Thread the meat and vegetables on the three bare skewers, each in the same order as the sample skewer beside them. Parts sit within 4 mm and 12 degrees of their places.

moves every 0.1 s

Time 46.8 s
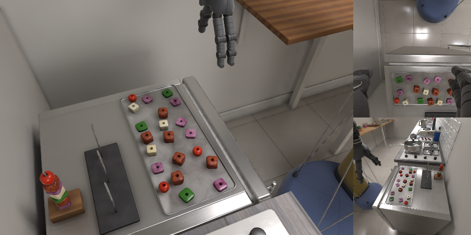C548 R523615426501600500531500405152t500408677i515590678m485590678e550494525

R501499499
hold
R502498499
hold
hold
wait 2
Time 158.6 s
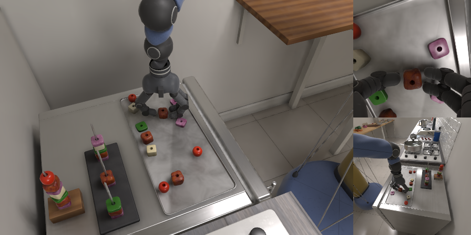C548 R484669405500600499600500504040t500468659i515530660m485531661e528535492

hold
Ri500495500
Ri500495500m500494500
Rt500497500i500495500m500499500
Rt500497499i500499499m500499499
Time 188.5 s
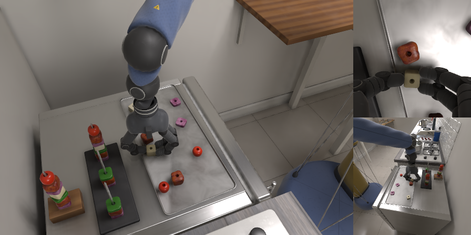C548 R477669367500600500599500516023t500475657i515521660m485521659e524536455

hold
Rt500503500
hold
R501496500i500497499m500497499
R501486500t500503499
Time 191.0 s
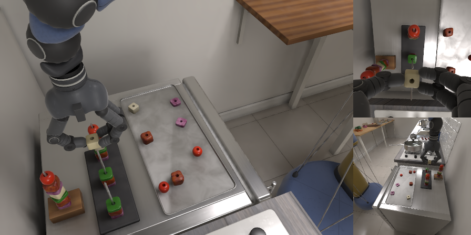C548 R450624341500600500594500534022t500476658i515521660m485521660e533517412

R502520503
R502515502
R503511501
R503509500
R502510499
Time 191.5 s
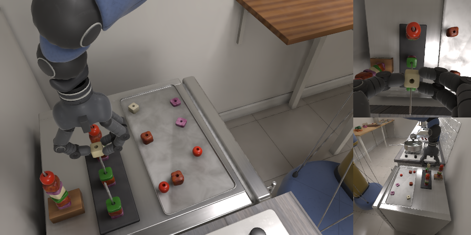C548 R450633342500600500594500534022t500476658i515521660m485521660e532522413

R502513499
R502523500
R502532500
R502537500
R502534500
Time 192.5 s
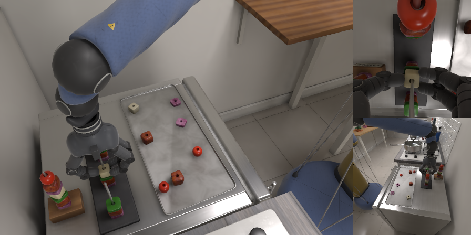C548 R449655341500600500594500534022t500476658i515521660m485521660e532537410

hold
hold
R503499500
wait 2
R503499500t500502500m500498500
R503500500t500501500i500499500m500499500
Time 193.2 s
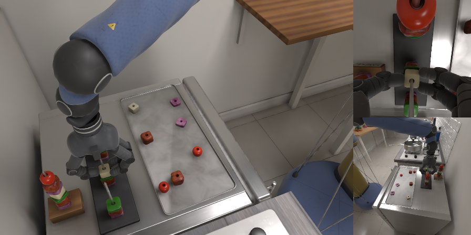C548 R450655341500600500594500534022t500476658i515520660m485521660e532537410

R503499500t500499500i500501500m500501500
R503497500t500498500i500503500m500502500
R502488500t500497500i500504500m500504500
R501478502t500497500i500504500m500504500
R499477511i500504500m500504500
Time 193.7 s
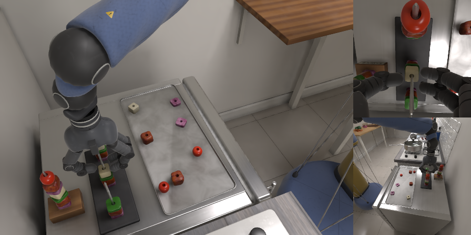C548 R449649342500600500594500534029t500472659i515524660m485524660e532534411

R498484520t500499500
R506491524e493489525
R518496525
R531498525500499500500
R539499526
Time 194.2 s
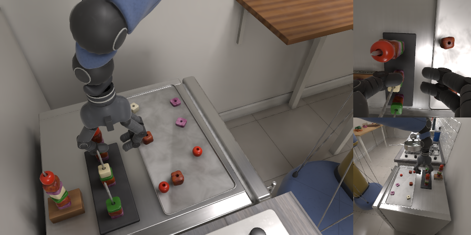C548 R458646356499600500594501534032t500472659i515527660m485526660e527524433

R538502531500498499500
R532504537500497499500
R527506541500496499500
R524507543500496499500
R523507544501496499500e501500543
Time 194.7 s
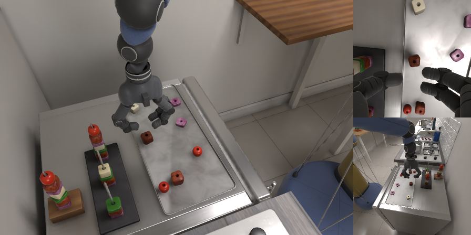C548 R473649375499600499592501539032t500472659i515527660m485526660e525521463

R522506544501496499500e503498541
R522506544500497499500e504501541
R522507544500497499500e506502543
R522507544500496499500
R522507544500496499500
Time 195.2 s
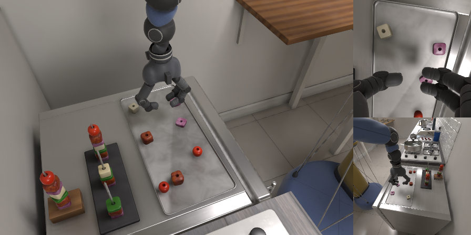C548 R486654402499600499589501546032t500472659i515527660m485526660e529520489

R521506542501497499500
R519505538501498500500
R515504530
R511502520
R506500509
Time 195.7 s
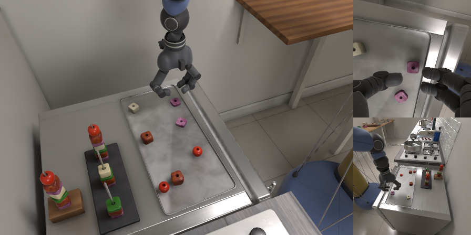C548 R494657419499600500587501549032t500472659i515527660m485526660e534521507

R502499502
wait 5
R501498499
hold
hold
R501499499
hold
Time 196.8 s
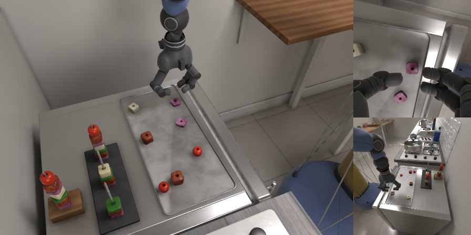C548 R494657419500600500587500549032t500472659i515527660m485526660e534521508

R501505499e498504496
R501516500e497509495
R501522500e497513496
R501522500
R501517499500499500500
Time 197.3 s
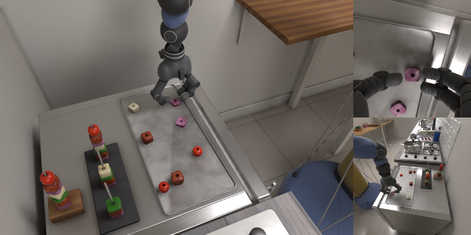C548 R494667419500600500587500549032t500472659i515527660m485526660e533525505

R502511499
R502505499
hold
R501499500
hold
hold
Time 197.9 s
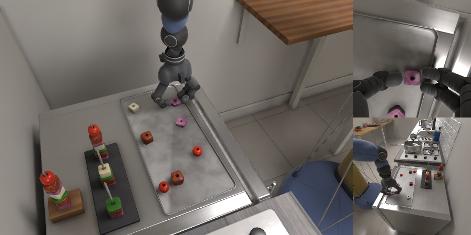C548 R494669419500600500587500549032t500472659i515527660m485526660e532528505

R501499499t500506500i500495500m500496500
hold
Rt500506500m500496500
Rt500499500i500495500m500496500
Rt500499499i500499500m500499500
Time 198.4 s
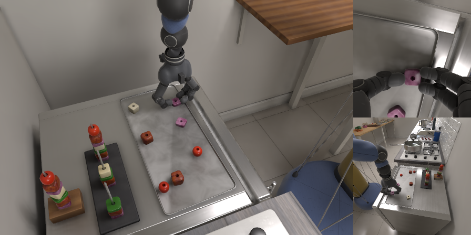C548 R494670419500600500587500549024t500476659i515522660m485522660e532528505

Rt500501498i500498499m500498499
Rt500503498
Rt500504499i500498499
Rm500498499
Ri500497499
Rm500497499
R501492499
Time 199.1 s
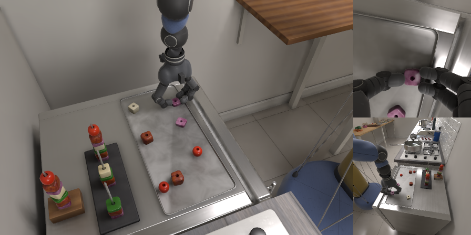C548 R494670419500600500587500549023t500476658i515522660m485522660e532528505

R501481498
R498472493
R494468486
R488468476500501500500e495486480
R484471467500502500500e492487469
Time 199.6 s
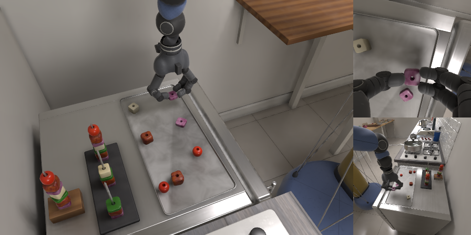C548 R491656413500600499587500549023t500476658i515522660m485522660e532521501

R481474461500502500500e491489463
R479477459500502500500
R479479460501503500500
R480480461
R480479459500502501500
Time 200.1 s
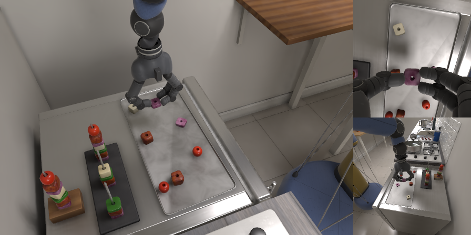C548 R478644392501600500589499545023t500476658i515522660m485522660e528516479

R479479459500503501500
R480479459500503501500
R480479459500502501500
R480480460500502501500e501496451
R479480459500503500500
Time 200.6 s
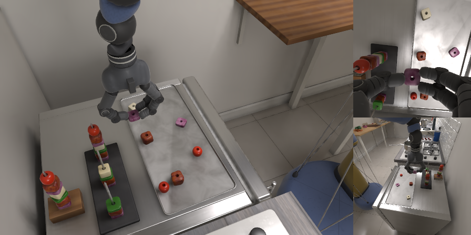C548 R466633369500600500591500541023t500476658i515522660m485522660e526513454

R479479459
R480480460500502501500
R481480460500502502500
R482481462500502501500
R484483468
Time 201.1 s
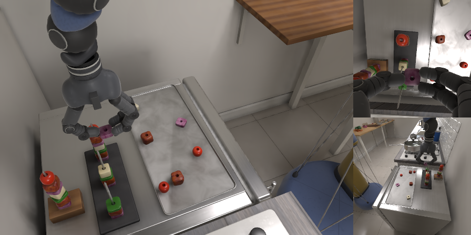C548 R453623347501600500593499537023t500476658i515522660m485522660e531513423

R489487476500501501500
R494492486
R499496495
hold
R502499501500500501500
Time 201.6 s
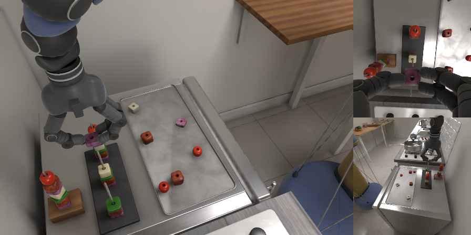C548 R449619340501600500593500536023t500476658i515522660m485522660e534515410

hold
hold
R503510501
R503521504
R502523504
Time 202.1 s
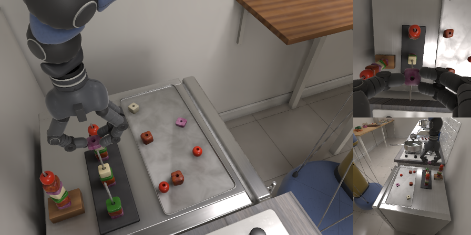C548 R450624341500600500593500536023t500476658i515522660m485522660e533518412

R501518502
R502512500
R503509499
R503508500
R502509500
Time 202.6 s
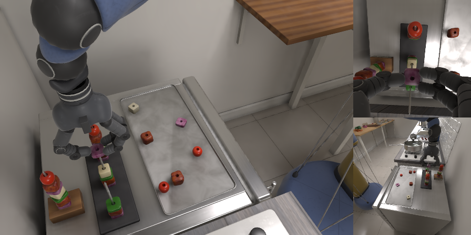C548 R450632341500600500593500536023t500476658i515522660m485521660e532522412

R502516500
R502523500
R502527500
R502529500
R502522500
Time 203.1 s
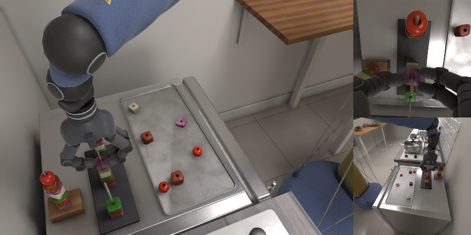C548 R449646341500600500593500536023t500476658i515522660m485521660e532531410

R502513500
R502504500
hold
hold
Ri500496498
